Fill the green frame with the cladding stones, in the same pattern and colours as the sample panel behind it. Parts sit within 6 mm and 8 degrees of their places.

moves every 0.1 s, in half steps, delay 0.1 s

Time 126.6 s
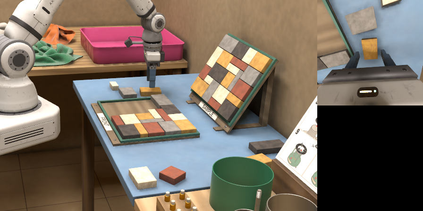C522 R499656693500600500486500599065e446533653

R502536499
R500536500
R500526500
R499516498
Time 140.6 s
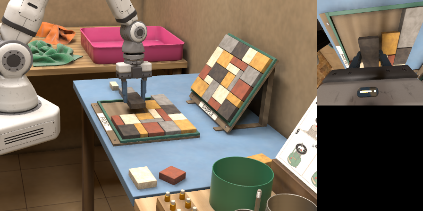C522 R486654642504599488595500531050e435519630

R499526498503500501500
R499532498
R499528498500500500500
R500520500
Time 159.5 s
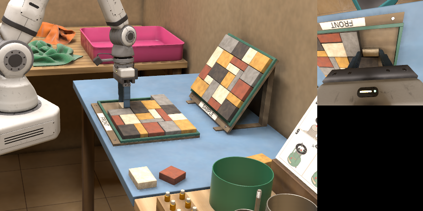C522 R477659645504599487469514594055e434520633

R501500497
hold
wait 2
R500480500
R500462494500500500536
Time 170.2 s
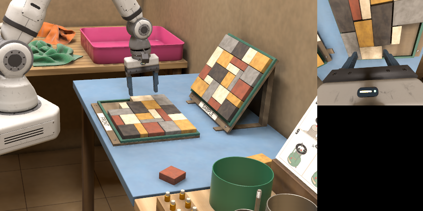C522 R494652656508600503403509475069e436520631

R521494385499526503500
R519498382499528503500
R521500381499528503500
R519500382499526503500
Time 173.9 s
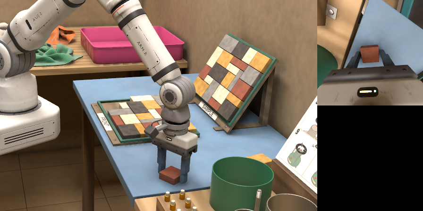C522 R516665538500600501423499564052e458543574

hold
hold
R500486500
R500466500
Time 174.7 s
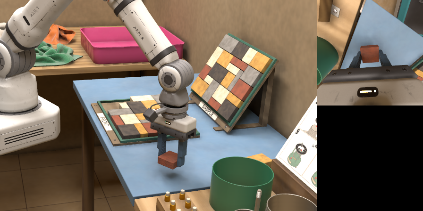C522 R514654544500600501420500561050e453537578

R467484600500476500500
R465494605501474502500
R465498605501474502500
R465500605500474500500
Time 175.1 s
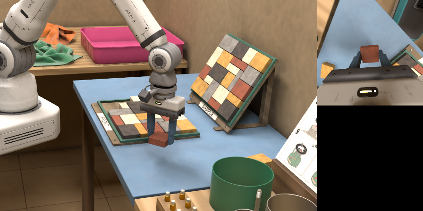C522 R506651564499600500411499545050e446527590

R463500606502474499500
R463498606502474499500
R465498605503476501500
R465500605501476502500
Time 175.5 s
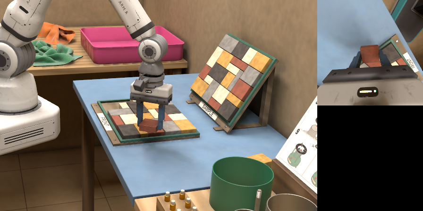C522 R498650589500600500403500526050e439521603

R465500605500474500500
R465498605502474499500
R465498605502474499500
R465500605501476502500
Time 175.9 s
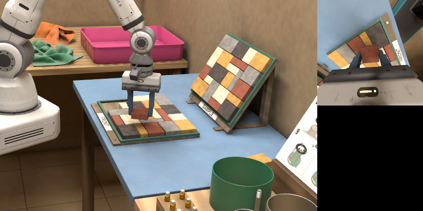C522 R491650608500600500401500510050e435518610

R466500607501476502500
R466498607503474501500
R466498607502474499500
R463500606502474499500
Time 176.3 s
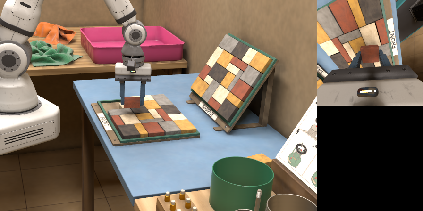C522 R484650630499600500400499492050e431516619

R465506605503476501500
R467510604503476501500
R472516590503478501500
R480516565500484500500
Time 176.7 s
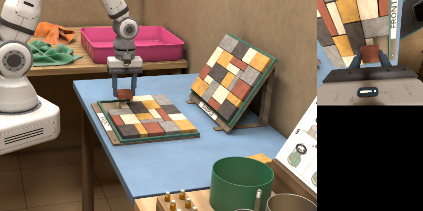C522 R475653653500600500404500472050e428517630

R489514538500492500500
R496506518
hold
hold
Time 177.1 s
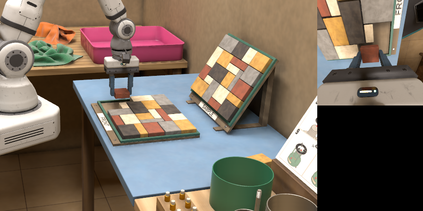C522 R474654658500600500405499469050e429518633

hold
hold
R499514498
R499528498
R499534498
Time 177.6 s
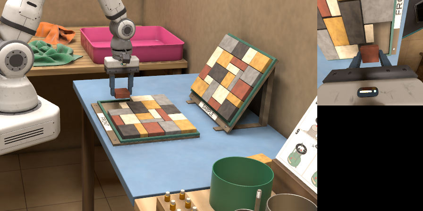C522 R474655658500600500405500469050e430518634

R500528500
R499522498
R500514500
R499508498
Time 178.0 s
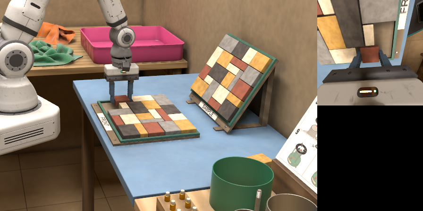C522 R474662658499600500405499469050e436521637

R500504500502498499510
R500502500500498500504
R500500500500500500500
hold
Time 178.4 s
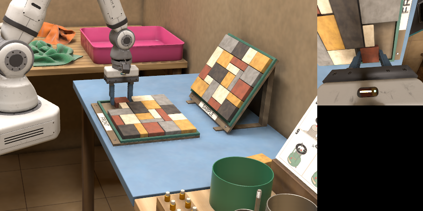C522 R474663658500600500405500468053e436522637

R499498498501500497500
R498486501505500485500
R498476501509500473500
R501478502507500478500
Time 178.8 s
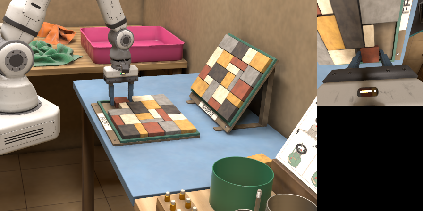C522 R474662658503600502405504468054e434520636

R507490502
R515500505
R517500504
R512500504502500499500
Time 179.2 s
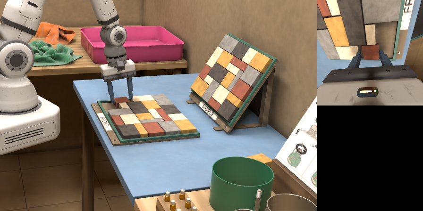C522 R475659658513599505406514469054e430518634

R510500503
hold
R503500501
hold
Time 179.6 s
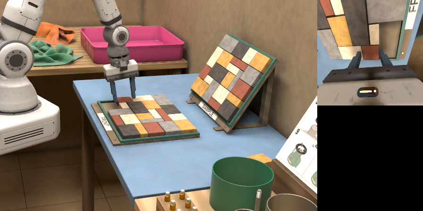C522 R477659659513599505406514469054e431519634

hold
hold
R500480500
R504462494500502500511
R529458468498512501500
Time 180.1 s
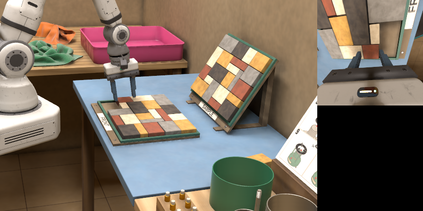C522 R477656659513599505406514469055e428517632

R557470440499524503500
R575484421500532504500
R579494415500534504500
R582500411499534503500
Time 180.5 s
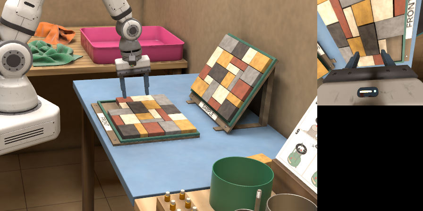C522 R489651647512599503402512486065e430517627

R582502411499534503500
R580500412499534503500
R581500414499534503500
R583500413499534503500
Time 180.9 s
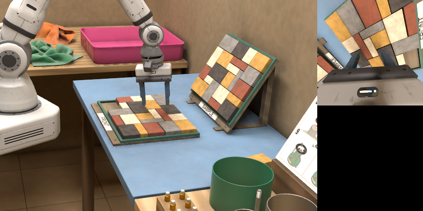C522 R506651629510600500401510510065e440521621

R580502412500534504500
R580502412500534504500
R581502414499534503500
R581500414501534502500
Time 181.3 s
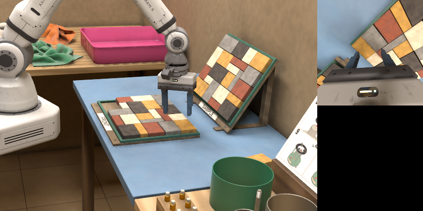C522 R523652611506600499406506534065e451527614

R579500415501534502500
R579500415501534502500
R579500415501534502500
R581500414501534502500
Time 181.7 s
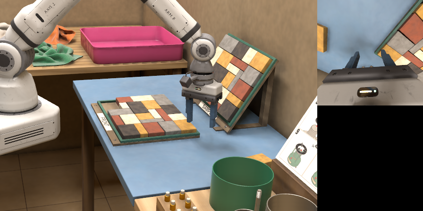C522 R540652593504600498417504556065e462536605

R579500415501532502500
R580502417503532501500
R579504415503534501500
R579510415503534501500
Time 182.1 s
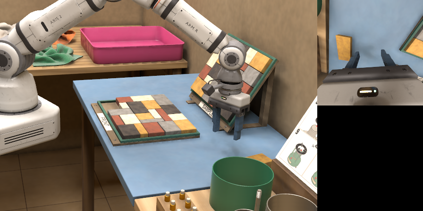C522 R556652576501600499433501574065e473550596

R575516421503532501500
R560520437501524502500
R542520459500516500500
R523512481
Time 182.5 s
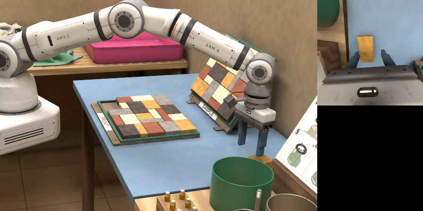C522 R570655561499600501449499586065e484572587

hold
R500498500
hold
R500500500
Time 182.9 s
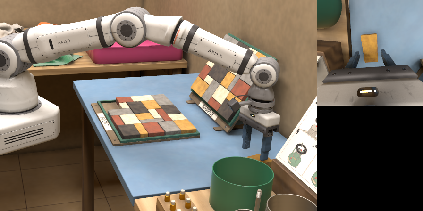C522 R572656559500600501451499587065e485577586

R500510500
R498520501500502500500
R498526501
R500522500
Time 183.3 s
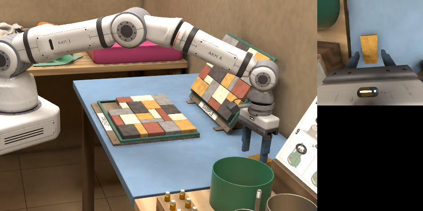C522 R572660559500600501451499587065e486579586

R500516500
R500508500
hold
R500500500500500500476
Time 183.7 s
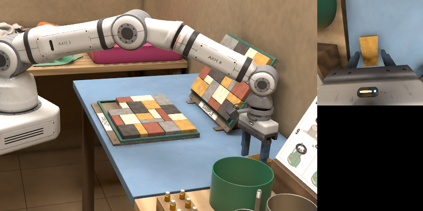C522 R572662559500600501451499587065e486580585

R500500500
hold
hold
hold
hold
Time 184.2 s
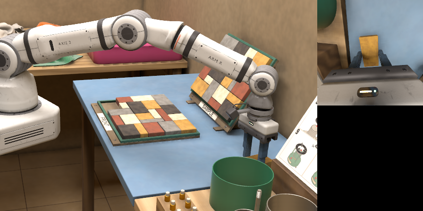C522 R572662559500600501451499587051e486580585

R500496500
R500478500
R497454503500498500500
R476434522500490500500
R452430542500482500500
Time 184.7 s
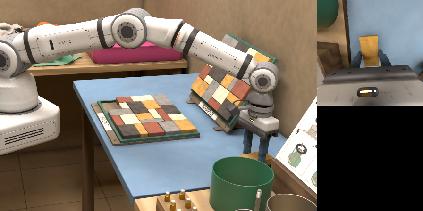C522 R571656560500600501450499587050e484573587

R429446561499474498500
R415472570500470500500
R410492574501466502500
R411496576501466502500
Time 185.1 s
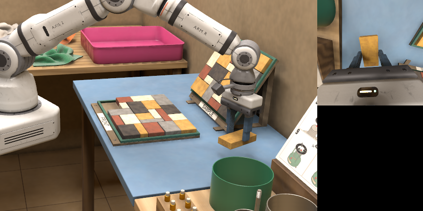C522 R559648571500600500437500578050e475554592

R411496576501466502500
R409496577500466500500
R411498576500468500500
R411498576501468502500
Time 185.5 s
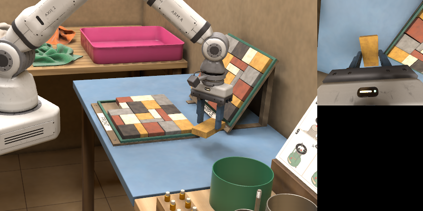C522 R540648587500600500420500559050e463538601

R411498576501466502500
R411498576501466502500
R411498576500466500500
R411498576500468500500
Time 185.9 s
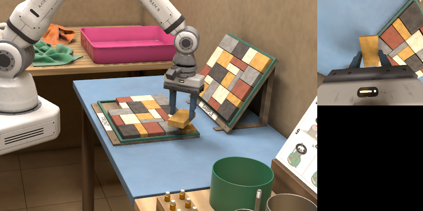C522 R519648604500600500407500536050e448525610

R411498576501468502500
R411496576501466502500
R411498576501466502500
R411498576500466500500
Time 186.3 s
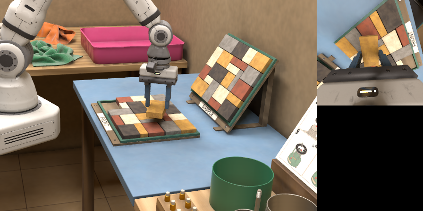C522 R502648618500600500401500515050e439520615

R411498576501468502500
R412498578503468501500
R414502577503468501500
R415508575500468500500
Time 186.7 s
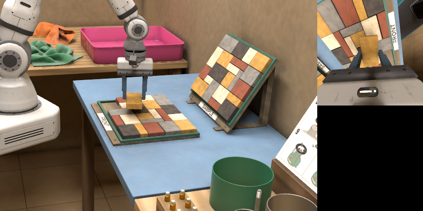C522 R484648634500600500400500491050e428515621

R424516565500470500500
R437520554501476502500
R465514532501486502500
R488504513
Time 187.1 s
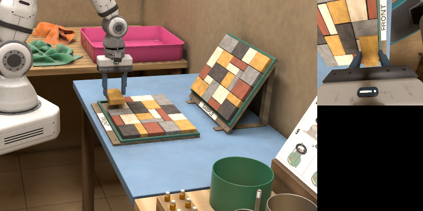C522 R467651647500600500404500471050e421514626

hold
hold
hold
hold
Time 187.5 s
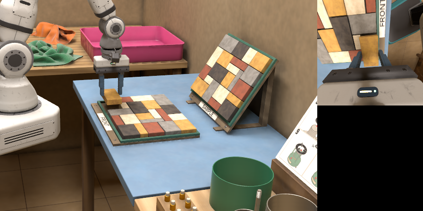C522 R466651649500600500405500468050e421514627

R502512499
R502526499
R500530500
R500526500
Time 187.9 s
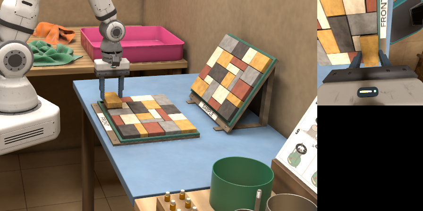C522 R466656649499600500405499469050e426516629

R500518500504500492500
R502512499505500485500
R500504500504500488500
R500504500502500495510
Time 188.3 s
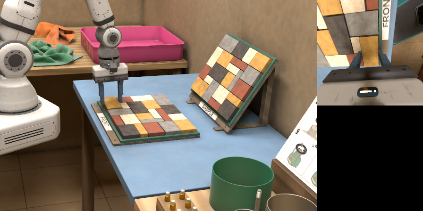C522 R466659649506600502405506469050e427516630

R500502500500500500504
R500500500
R500500500
hold
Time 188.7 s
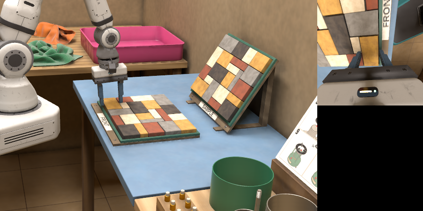C522 R466659649506600502405507469054e427516630

hold
R500480500
R500456500500500500540
R501426497500500500540
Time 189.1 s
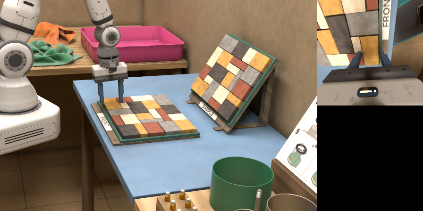C522 R466657649506600502405507469054e426516629

R503406497500500500540
R509392495501500502540
R514390492499500503540
R532404482498500505532
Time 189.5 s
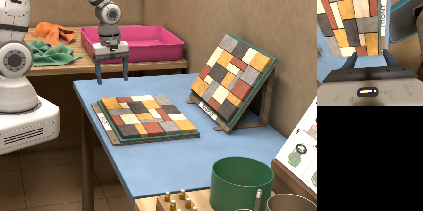C522 R467637648506600503405507469083e409511620

R548426473496500508500
R556460468497500510500
R553486469497500510500
R533500479
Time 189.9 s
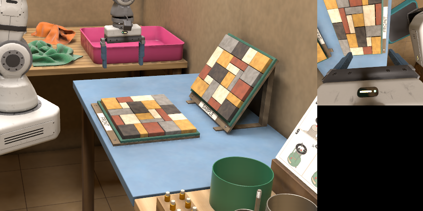C522 R477624643501600501405501468110e404510617

hold
R500500500
hold
hold
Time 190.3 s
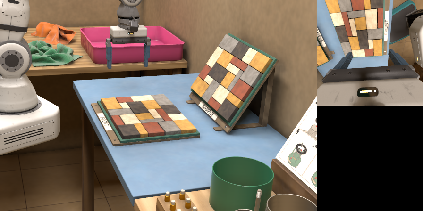C522 R480624641499600501405500468110e408511618

hold
hold
hold
hold
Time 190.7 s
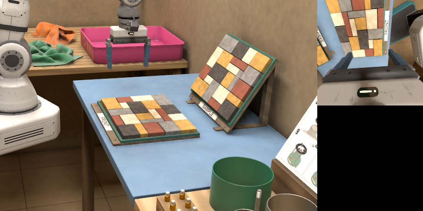C522 R480624641499600501405500468110e408511618

hold
hold
hold
hold
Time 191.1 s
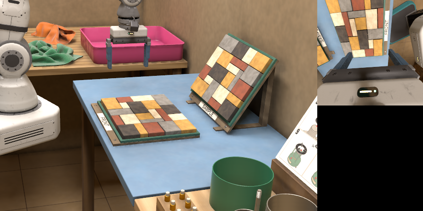C522 R480624641499600501405500468110e408511618

done
